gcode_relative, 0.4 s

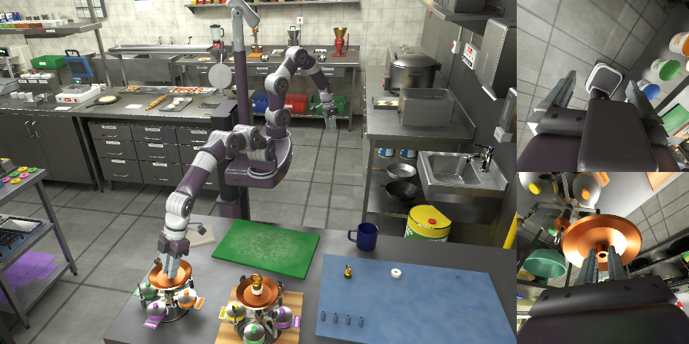R -99 -785 233, -18 -29 -94, 85 -52 0, 21. L 317 386 234, 19 -10 -98, 32 -93 16, 94. Base. Camera 397 -1513 1041, -22 84 -50, 97 23 -5

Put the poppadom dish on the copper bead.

T1 G91 G1 X-36.8 Y31.4 Z-2.3 A0.0 B0.0 C0.0 S0.0
